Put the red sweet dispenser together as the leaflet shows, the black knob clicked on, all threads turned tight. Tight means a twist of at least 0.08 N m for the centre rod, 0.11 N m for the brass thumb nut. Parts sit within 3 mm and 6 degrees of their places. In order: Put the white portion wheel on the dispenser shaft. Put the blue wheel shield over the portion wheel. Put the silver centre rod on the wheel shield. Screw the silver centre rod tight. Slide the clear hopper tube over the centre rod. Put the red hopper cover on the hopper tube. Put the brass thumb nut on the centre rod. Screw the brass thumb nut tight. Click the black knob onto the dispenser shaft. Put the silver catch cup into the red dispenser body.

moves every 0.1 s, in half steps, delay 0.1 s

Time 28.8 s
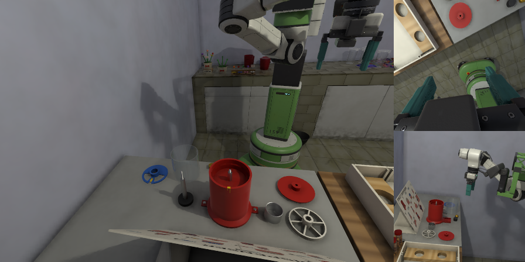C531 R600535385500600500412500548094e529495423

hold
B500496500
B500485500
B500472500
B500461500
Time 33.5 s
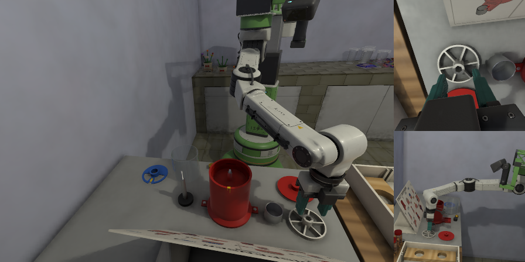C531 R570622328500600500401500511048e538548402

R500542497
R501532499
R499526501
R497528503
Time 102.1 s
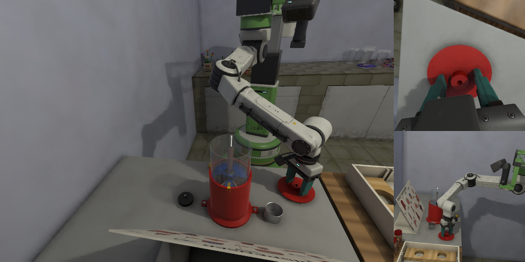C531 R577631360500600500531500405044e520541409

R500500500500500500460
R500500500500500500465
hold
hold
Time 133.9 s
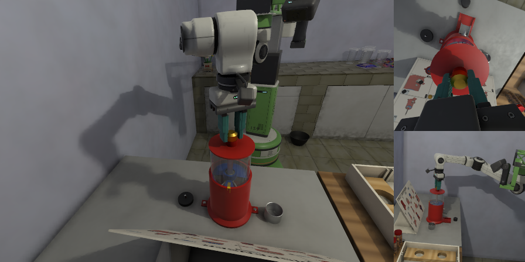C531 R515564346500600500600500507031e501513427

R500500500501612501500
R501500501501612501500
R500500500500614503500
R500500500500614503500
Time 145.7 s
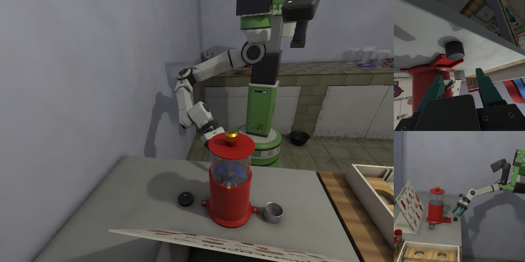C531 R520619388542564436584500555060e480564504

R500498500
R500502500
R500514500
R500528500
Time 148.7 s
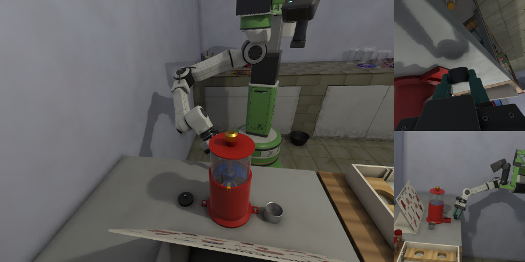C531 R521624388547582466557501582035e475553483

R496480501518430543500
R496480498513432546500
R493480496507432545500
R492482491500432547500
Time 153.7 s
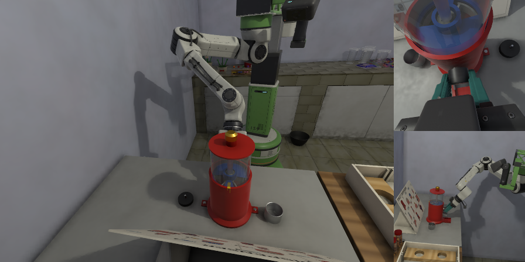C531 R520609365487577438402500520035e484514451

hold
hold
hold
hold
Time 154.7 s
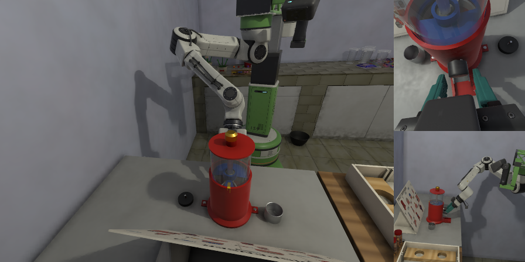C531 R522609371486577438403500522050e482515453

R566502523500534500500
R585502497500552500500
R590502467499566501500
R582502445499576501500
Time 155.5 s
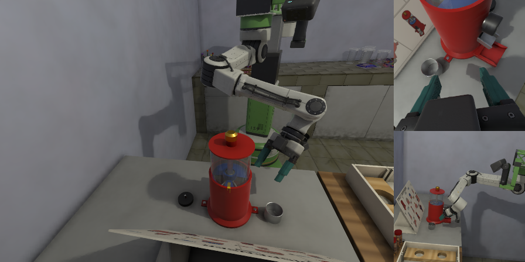C531 R550611355441577475460500592074e518539410

R517508421499552501500
R509510422499540501500
R501510436499526501500
R496510457499514499500
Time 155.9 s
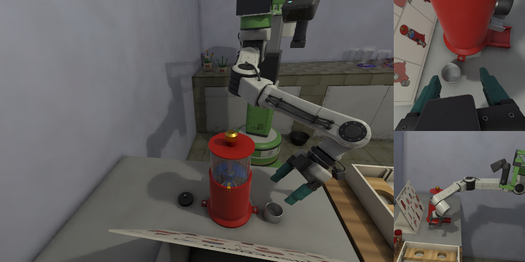C531 R553613339436576495492499600074e539544401

R494506476499506499500
R495502489
hold
hold
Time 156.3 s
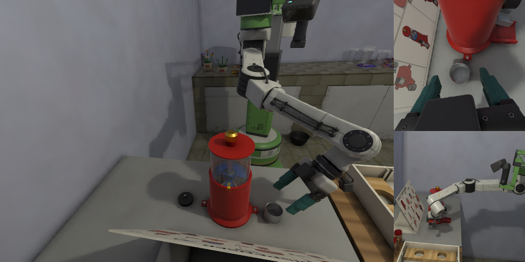C531 R552614336436577497495499600074e542545401

R500500500
R496508498
R490518498
R484530498
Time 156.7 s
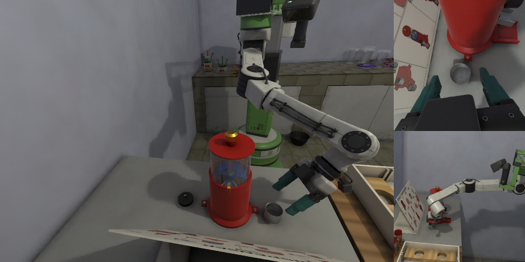C531 R551616336436577497494500600074e542546401

R479538498
R477542496
R479540498e497528508
R484532501
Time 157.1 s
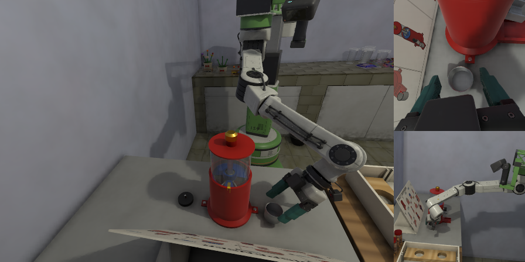C531 R547625335436577497494500600074e542551402

R490520501
R494508500
hold
hold
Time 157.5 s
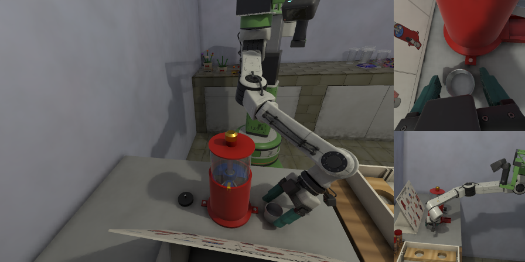C531 R545628335436577497494500600074e542553402

hold
R503500500500500500460
R503500500500500500460
R501500501500500500460
hold
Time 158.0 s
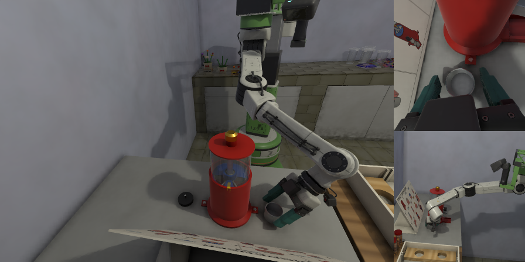C531 R546628335436577497494500600069e542553402

R500498500500500500460
R500498500500500500460
R500498500500500500460
R500500500500500500490
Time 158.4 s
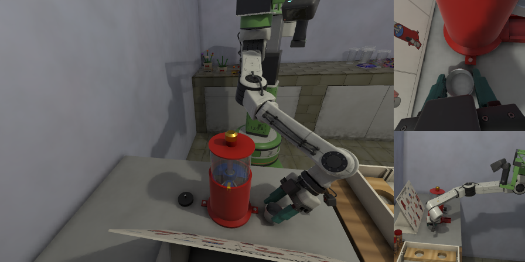C531 R546628335436577497494500600049e542553402

R500500500500500500490
R500498500500500500490
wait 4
R503488506499498501500
R505474514499494501500
R509462533500484500500
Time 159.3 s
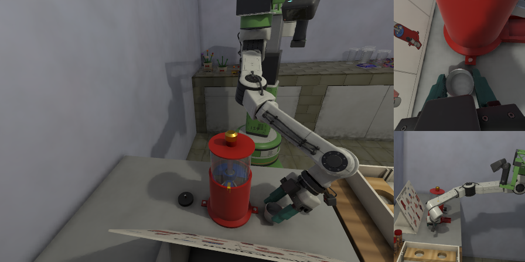C531 R546626336436576495493500600049e539551403

R510458554501474499500
R506460568500464500500e413454530
R502466575500454500500
R493474580503444500500
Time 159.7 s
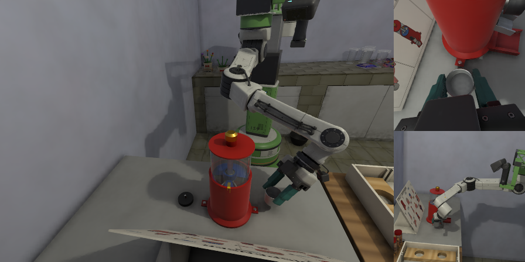C531 R548618347439576480471501596049e521542409

R483480584503436500500
R472490587503430500500
R461500586503426500500
R448514582501428499500
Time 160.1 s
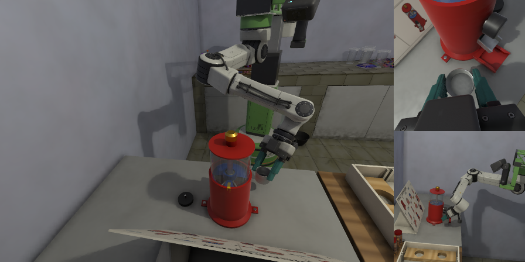C531 R543614365454576454429500570049e499531425

R437526570500432500500
R435532556500442500500e424470621
R436536540501456499500e447480599
R447534525501472499500e470488564
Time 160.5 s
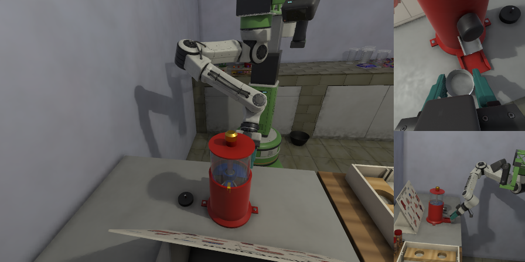C531 R530620379480577439405500531049e483524449

R464526509500484500500
R480518499500492500500
hold
R497500500
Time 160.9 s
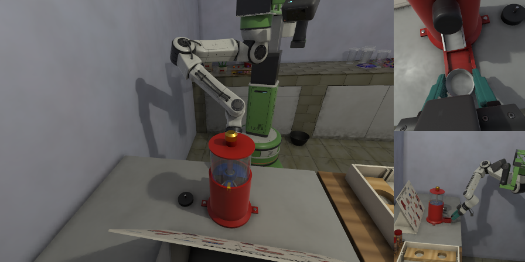C531 R523625381487577437402500520049e481523453

hold
hold
R499500490
R496502479
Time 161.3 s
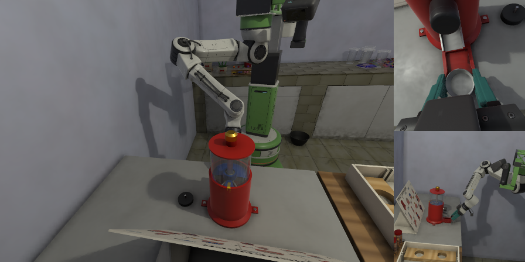C531 R523625380487577437402500520049e481523453

R495504474
R495502474
R495500474
R495498474
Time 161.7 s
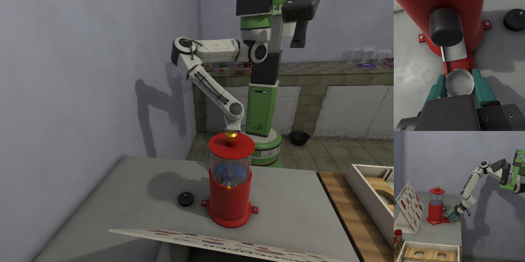C531 R522626374487577437402500520049e483523449

R495498474
R494500476
R496502481
R498504489
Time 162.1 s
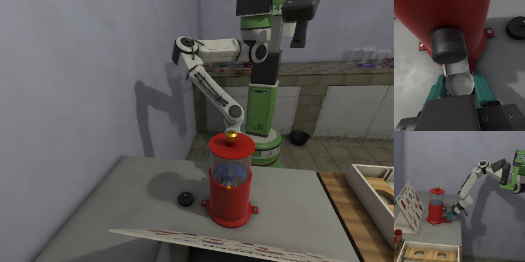C531 R521626369487577437402500520049e484523447

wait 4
R500500500500500500515
hold
hold
hold
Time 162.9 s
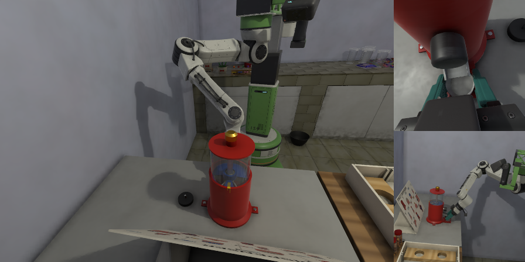C531 R520627369487577437402500520049e484524446

hold
hold
hold
hold
R502486511
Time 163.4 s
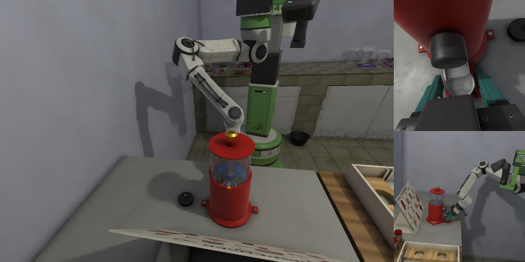C531 R520627369487577437402500520064e484524446

R506472524
R509452538
R510438548
R511432556e489448549
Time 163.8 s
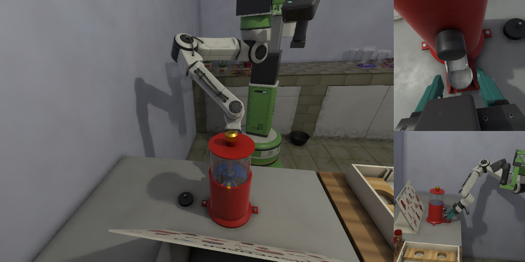C531 R522619375487577437402500520064e483516452

R511434553e485460558
R509448541e490472548
R506466527e492488535
R504484513e494498520
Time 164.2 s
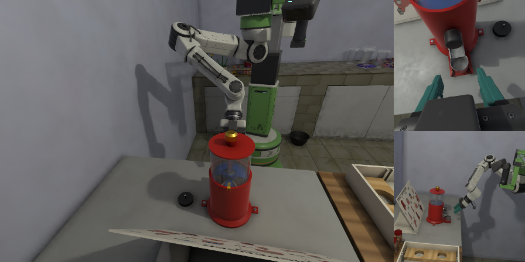C531 R524607385487577437402500520064e480509462

Re497502508
hold
hold
hold
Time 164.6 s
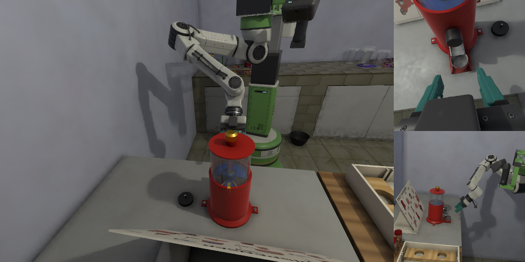C531 R524606386487577437402500520064e480509463

hold
hold
hold
hold
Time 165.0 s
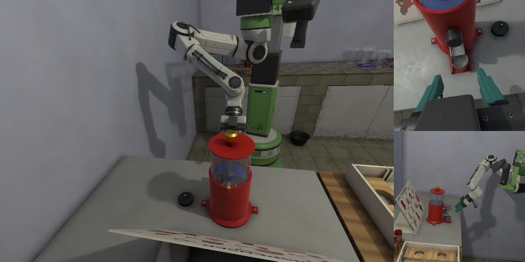C531 R524606386487577437402500520064e480509463

hold
hold
hold
hold
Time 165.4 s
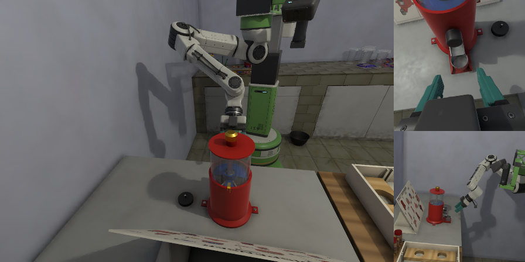C531 R524606386487577437402500520064e480509463

done
